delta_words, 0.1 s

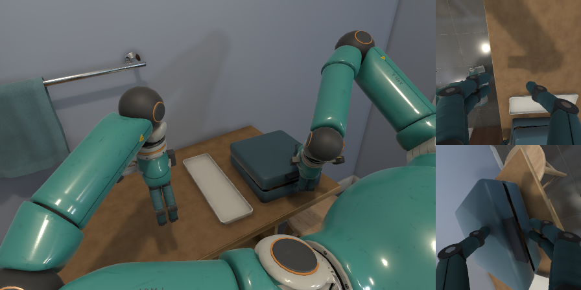R 205 510 640, -1 79 62, 2 62 -79, 65, tips 0 -40 146, 12 42 147, -12 42 147. L -141 423 438, -3 100 8, -39 -8 92, 60, tips 0 39 146, 12 -37 147, -12 -38 147. Camera 593, -3 54 84, 100 5 0

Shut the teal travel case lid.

R right 2 up 10 near 4 tipnear 2 ccw 1 close 5t500506499i500500500m500500500 L right 0 open 1t500500500i500499500m500500500
